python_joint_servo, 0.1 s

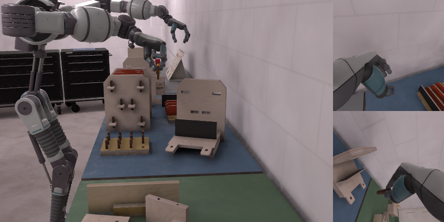R joints 111 84 -103 122 28 -78 44, 614 -583 367, 8 -63 -77, 97 -11 20, 0, tips 21 47 153, 24 71 154, 9 55 79. L joints 128 59 -122 85 117 -38 22, 812 356 415, -1 -47 -88, -100 2 -1, 42, tips 21 -27 153, 34 -89 154, 9 -89 154. Torso joints 543. Base. Camera 555 -2007 565, 6 96 -26, 100 -7 -1
right.servo_j([1.942, 1.474, -1.793, 2.129, 0.486, -1.367, 0.760])
right.gripper.move(0.000)
right.move_thumb(0.021, 0.047, 0.153)
right.move_index(0.024, 0.071, 0.154)
right.move_middle(0.009, 0.055, 0.079)
left.servo_j([2.239, 1.038, -2.126, 1.490, 2.046, -0.660, 0.384])
left.gripper.move(0.042)
left.move_thumb(0.021, -0.027, 0.153)
left.move_index(0.034, -0.089, 0.154)
left.move_middle(0.009, -0.089, 0.154)
torso.move(0.543)
base.move(0.000, 0.000, 0.000)

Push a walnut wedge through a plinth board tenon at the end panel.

right.servo_j([1.920, 1.329, -1.796, 2.039, 0.440, -1.436, 0.859])
right.move_thumb(0.023, 0.058, 0.149)
right.move_index(0.026, 0.062, 0.151)
left.servo_j([2.241, 1.041, -2.126, 1.493, 2.046, -0.660, 0.385])
left.move_middle(0.010, -0.089, 0.155)
